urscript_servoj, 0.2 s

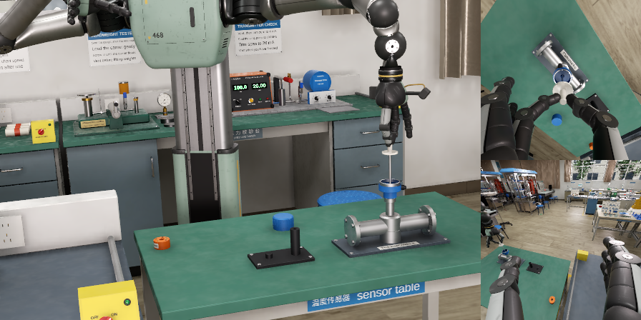R joints 65 58 -30 142 -61 -18 -156, 508 -76 1427, 68 67 -29, 71 -70 7, 126, tips 0 -75 145, 23 74 147, 0 74 147, -23 74 147. L joints 108 72 -125 64 -76 12 -116, 462 661 1078, 0 0 -100, 95 -31 0, 7, tips 0 17 144, 23 -79 145, 0 -8 146, -23 -80 145. Torso joints 909. Base. Camera 2204 686 1437, -95 -23 -23, -22 97 -5
servoj([1.1291, 1.0132, -0.5263, 2.4857, -1.0687, -0.3096, -2.7287]) # right
rq_move(0) # right
set_thumb([0.000, -0.075, 0.145]) # right
set_index([0.023, 0.074, 0.147]) # right
set_middle([0.000, 0.074, 0.147]) # right
set_ring([-0.023, 0.074, 0.147]) # right
servoj([1.8928, 1.2623, -2.1883, 1.1242, -1.3318, 0.2163, -2.0243]) # left
rq_move(241) # left
set_thumb([0.000, 0.017, 0.144]) # left
set_index([0.023, -0.079, 0.145]) # left
set_middle([0.000, -0.008, 0.146]) # left
set_ring([-0.023, -0.080, 0.145]) # left
set_torso([0.909])
set_base([0.000, 0.000, 0.0000])

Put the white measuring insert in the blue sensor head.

servoj([1.1281, 1.0148, -0.5251, 2.4867, -1.0677, -0.3088, -2.7286]) # right
servoj([1.8942, 1.2661, -2.1870, 1.1306, -1.3314, 0.2133, -2.0214]) # left
rq_move(255) # left
set_thumb([0.000, 0.010, 0.142]) # left
set_middle([0.000, 0.004, 0.141]) # left
set_ring([-0.023, -0.079, 0.145]) # left
set_base([0.000, 0.000, 0.0003])
